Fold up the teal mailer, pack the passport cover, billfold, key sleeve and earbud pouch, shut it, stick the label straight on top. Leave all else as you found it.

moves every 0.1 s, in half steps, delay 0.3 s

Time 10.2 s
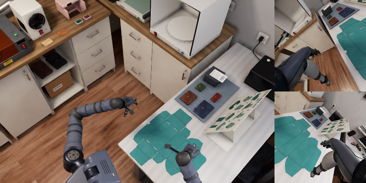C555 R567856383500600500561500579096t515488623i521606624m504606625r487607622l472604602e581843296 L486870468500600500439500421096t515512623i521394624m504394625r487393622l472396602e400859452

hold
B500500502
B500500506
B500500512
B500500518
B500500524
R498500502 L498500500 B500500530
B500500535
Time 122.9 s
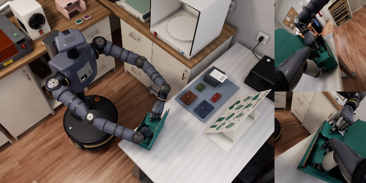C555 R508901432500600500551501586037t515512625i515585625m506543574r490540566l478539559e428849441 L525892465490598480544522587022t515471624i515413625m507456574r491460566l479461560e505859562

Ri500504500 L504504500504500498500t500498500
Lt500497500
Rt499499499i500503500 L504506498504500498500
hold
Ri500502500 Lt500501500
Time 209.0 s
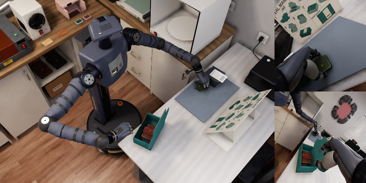C555 R483843416532591528569458559017t515524625i515569625m506543575r490540566l478539559e379804408 L618900535500600500431500573053t516488625i521420625m504420625r488421622l472422610e541853604

Lt501463490
hold
L500498500500502500500
L500480500500514500500t500465491i500521496m500512498
L498456498500528500500t500466492m500511498r500505500
L495432489500534500500t500468493i500520497
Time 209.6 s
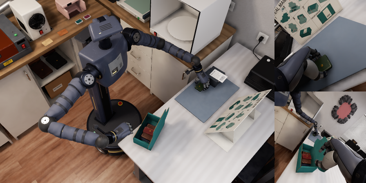C555 R483843416532591528569458559017t515524625i515569625m506543575r490540566l478539559e379804408 L618900535500600500432500573052t516487625i521420625m504420625r487421621l472426610e541853604

L488418481500534500500t500469493i500519497m501510498
L472422473500534500500t500470493i500518497
L453440469500534500500t499471494
L433464466500534500500t499472494i500517497
L417484462500534500500t500470494
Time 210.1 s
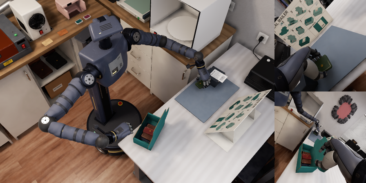C555 R483843416531591528569458559017t515524625i515569625m506543575r490540566l478539559e379804408 L616887533500600500451500587052t516487625i521420626m504421625r487421622l472426610e546848605

L405496459500532502500
L404498457500532502500t501469493i499518497
L404500457500534502500
L405500459500534502500t501467493
L405500459500534500500t501466492i500519497m500511498
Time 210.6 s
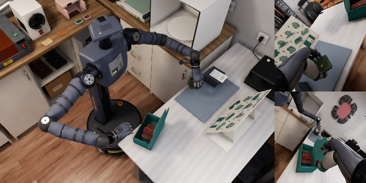C555 R483843416531591528569458559017t515524625i515569625m506543575r490540566l478539559e379804408 L597878523501600500481500598052t515488625i522421625m504421625r487421622l472426610e546846607

L403500459500534500500t501465492
L403500459500534502500
L405498459500532502500t501466492e497524466
L408498457500532502500
L410500451500532500500
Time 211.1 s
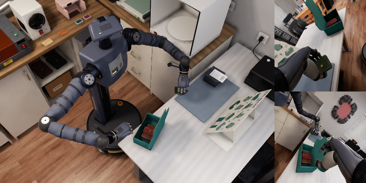C555 R483843416531591528569458559017t515524625i515569625m506543575r490540566l478539559e379804408 L570878511501600500513499599052t515488624i521421625m504421626r487421622l472426610e545850604

L419502444500528500500
L428502435500520502500t501467493
L439504424498512502500
L450504415
L454506409500500500500
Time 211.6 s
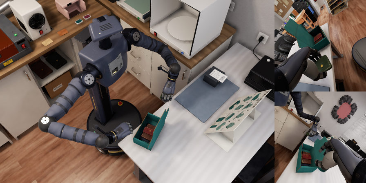C555 R483843416531591528569458559017t515524625i515569625m506543575r490540566l478539559e379804408 L545878498501600501542499591052t515488624i521421626m504421626r487421622l472426610e545856591

L456506408t501468493i499518497m500510497
L459506406
L459506404
L459506404e472502409
L461506406
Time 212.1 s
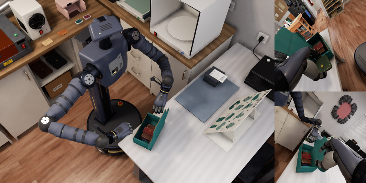C555 R483843416531591528569458559017t515524625i515569625m506543575r490540566l478539559e379804408 L531879475500600501547499588052t515488625i521421626m504421626r487421622l472426610e544861567

L459506406
L462506412
L477504446
hold
hold
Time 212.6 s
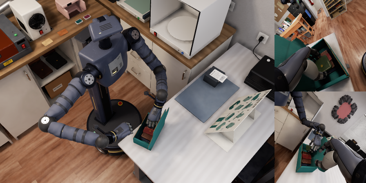C555 R483843416531591528569458559017t515524625i515569625m506543575r490540566l478539559e379803408 L520881448500600501547499588052t515488625i521421625m503421625r487421622l472426610e537860541

hold
L502500500
hold
L502518498
L506548499
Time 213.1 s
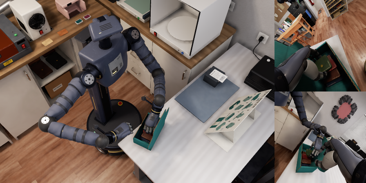C555 R483842417531591528569458559017t515524625i515569625m506543575r490540566l478539559e379803408 L517882441500600500547500588052t515488625i521421625m503421625r487421622l472426610e535859535

L506560499
L502548500
L500528500
hold
Lt500467493m501510498r501505499
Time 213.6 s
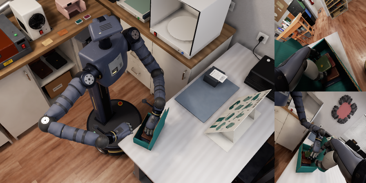C555 R483843416531591528569458559017t515524625i515569625m506543575r490540566l478539559e379804408 L518890440500600500547500588052t515488625i521421625m503421625r487421622l472426610e533861537

hold
hold
Lt500483498i500509499m500505499r500503500
Lt501500500i499500500m499500500r499500500
Lt500501500i500498500m500499500r500498500l500498500
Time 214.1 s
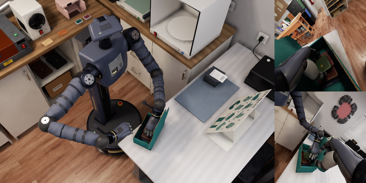C555 R483843416531591528569458559017t515524625i515569625m506543575r490540566l478539559e379803408 L518894440500600500547500588052t515488625i521421625m504421625r488421622l472426610e533862537

Lt500502500i500497500m500497500r500497500l500497500
Lt500503500i500496500m500496500r500496500l500495500
Lt500507500i500493500m500492500r500492500l500489500
Lt500507500i500493500m500492500r500491500l501488500
Lt500504500
Lm500498500r500497500
Lt500499500l500497499
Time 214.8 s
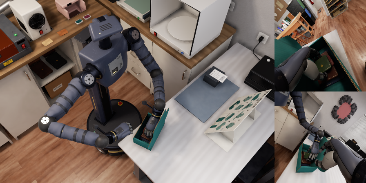C555 R483843416531591528569458559017t515524625i515569625m506543575r490540566l478539559e379803408 L518894440500600500547500588062t515493625i521416626m504416625r487416622l472420610e533862537

hold
hold
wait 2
L500488500
L500466502
L497446508
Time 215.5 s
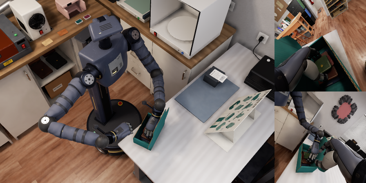C555 R483843416532591528569458559017t515524625i515569625m506543575r490540566l478539559e379803408 L518894440500600500547500588071t515496625i521411626m504411625r487410622l473409608e533862537

L494438520
L494450522
L497476512
hold
hold
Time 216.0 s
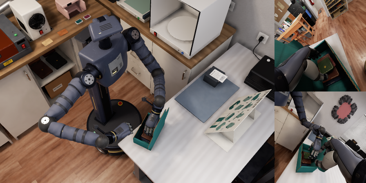C555 R483843416532591528569458559017t515524625i515569625m506543575r490540566l478539559e379803408 L517883442500600500547500588070t515496625i521411626m504411625r487410622l473409608e535860537

hold
hold
L511474529t500496500i500504500m500505500r500504500l500507501
L523448556
L526440567i500504500m500505500r500504500e550478547
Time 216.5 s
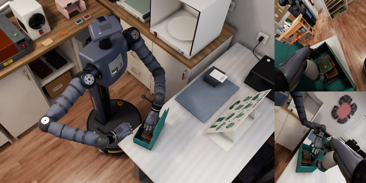C555 R483843416531591528569458559017t515524625i515569625m506543575r490540566l478539559e379803408 L517881444500600500547500588070t515496625i521411626m504411625r487410622l473409608e536860537

L526440567t500496500i500504500m500504500r500505500e552472547
L526438567i500504500e540476542
L524442563500498502500t500496500e530484541
L526462547491494511500t500497500m500502500
L529484529484488521500t501488499i500506499m500504499
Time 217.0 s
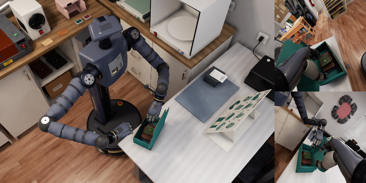C555 R483843416532591528569458559017t515524625i515569625m506543575r490540566l478539559e379804408 L522868457501600500547500588061t515492625i521415626m504416625r487415622l473416609e545856547

L532494521480486524500t500498500i500502500m500501500
L530496519478486524500t500501500i500499500m500499500
L528496519478486522500
L528496519478484522500
L528496519478484524500
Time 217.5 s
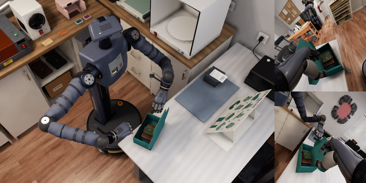C555 R483843416532591528569458559017t515524625i515569625m506543575r490540566l478539559e379804408 L529859468489599488539515591047t516483624i521422625m504420625r487417622l473416609e547858561

R500506502 L528496519478486524500t500501500
R506538505 L527498517478486522500
R509572509 L527496515478486522500
R511586511 L527496515480484524500
R511588511 L525496514480484524500
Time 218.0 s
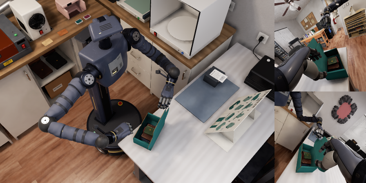C555 R483843416532591528569458559017t515524625i515569625m506543575r490540566l478539559e379804408 L536858472471589465519542589054t515488625i521418625m504418625r487418622l473416609e540865576

R509588511 L523496514478486524500
R511582513500502500500 L523494514478486522500
R514554521506514503500 L523494512478484522500
R517522532514526503500 L523494512478484522500
R517508538516532503500 L523494512478486524500
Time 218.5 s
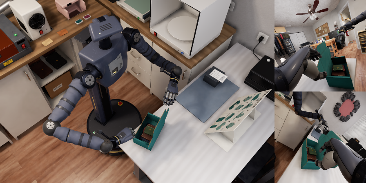C555 R486865419531591528569458559017t515524625i515569625m506543575r490540566l478539559e383812407 L543856475460571442496561579055t515488625i521418625m504418625r487418622l473416609e529871584

R517508538516532505500 L523494512478486524500
R519508538518532506500 L523492510478486522500
R519508538518532504500 L522492506478486522500
R519510538516532503500 L516494498480486522500
R519510536516530505500 L505498486482486520500
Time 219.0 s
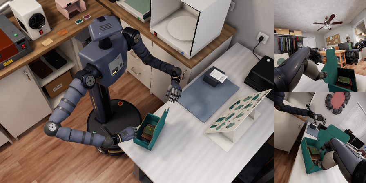C555 R491874428535588531581455537017t515524625i515569625m506543575r490540566l478539559e382815407 L550853478456547423470573562055t515488625i521418625m504418625r487418622l473416609e517877585

R515506530514526503500 L493500471489492513500
R514504525512522501500 L486502460496498504500e492504477
R512504523510520503500 L482504458e509498489
R515504528512522503500 L475506447e513498487
R517506534516528503500e538490481 L468508433e518498482
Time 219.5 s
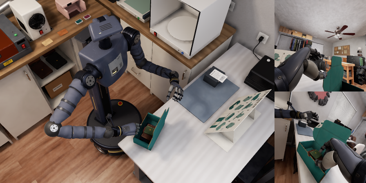C555 R496876438540585534589455506017t515524625i515569625m506543575r490540566l478539559e383816407 L552851475459525412450575544055t515488625i521418625m504418625r487418622l473416609e506881578

R517512538518532506500 L463508422e524496476
R515514538515532507500 L463506422e525494472
R517514538516530505500 L473504445e518494478
R519518536516530503500 L488502477e509498491
R521528530510522503500
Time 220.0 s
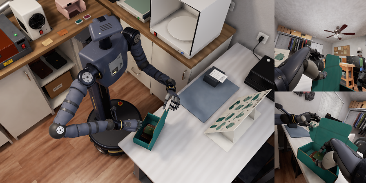C555 R500877446546582535589459479017t515524625i515569625m506543575r490540566l478539559e391814403 L545853459459525412451575544055t515488625i521418625m504418625r487418622l473416609e510880573

R522540522504508502500
R517546512
R508544503500500500500
R500532500
hold
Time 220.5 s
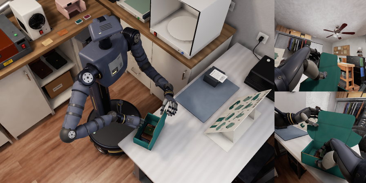C555 R506884454550580533583466456017t515524625i515569625m506543575r490540566l478539559e403825402 L541853451459525412451575544055t515488625i521418625m504418625r487418622l473416609e513880570

hold
Rr500500501
hold
hold
Rt500506500i500496500
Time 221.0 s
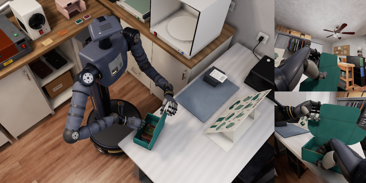C555 R507890455550580533583466456017t515524625i515569625m506543575r490540565l479539559e406829402 L541853452459525412451575544055t515488625i521418625m504418625r487418622l473416609e513880570

hold
hold
Rt500505500i500496500
Rt500504500i500496500
Rt500505500i500496500
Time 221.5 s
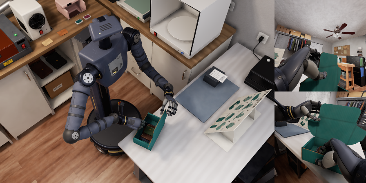C555 R507890455550580533583466456011t515529625i515566625m506543575r490540566l478539559e406829402 L541853451459525412451575544055t515488625i521418625m504418625r487418622l473416609e513880570

Rt500505500i500496500
Rt500505500i500496500
Rt500505500i501496500
Rt500505500i501495500
Rt500500499i501496500
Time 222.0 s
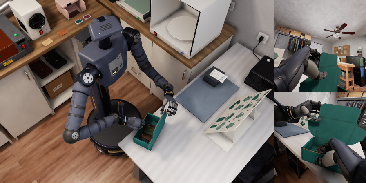C555 R507890455550580533583466456002t515536625i515561625m506543575r490540566l478539559e406829402 L541853451459525412451575544055t515488625i521418625m504418625r487418622l473416609e513880570

Ri500496500
Rt500499499i500495500
hold
Rt500504499i500496499
Rt501518494i503484493m500500497r500500498l500500498
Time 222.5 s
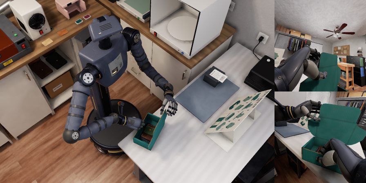C555 R506890455550580533583466457000t515537624i516555626m506543575r490540566l478539559e406828402 L541853451459525412451575544055t515488625i521418625m504418625r487418622l473416609e513880570

Rt504530486i506472484r500500497l501500497
Rt504534482i507468480m500500497
Rm500500497r500500497l501501497
Rm500500497r500500497
Rm500500497l500501498
R500502500m500500497r500500497l500500498
